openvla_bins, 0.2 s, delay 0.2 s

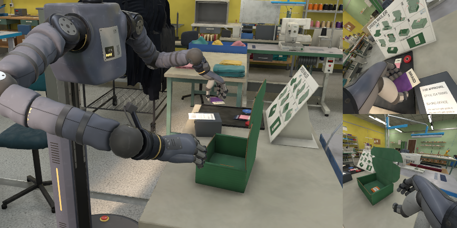R 39 113 894, 21 50 84, 95 -30 -5, 34, tips 15 22 124, 21 71 125, 4 72 125, -12 72 122, -27 74 109. L 203 -72 1549, -2 94 34, -97 7 -24, 48, tips 16 -16 124, 21 -79 125, 4 -79 125, -12 -79 121, -27 -75 109. Base. Camera 591, 2 -94 -34

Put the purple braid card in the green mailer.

128 128 128 128 128 128 89 128 128 128 128 128 128 128 128 128 128 128 128 128 128 128 126 140 94 129 140 132 87 128 128 128 128 128 128 128 128 128 128 128 128 128 128 128 128 128 128
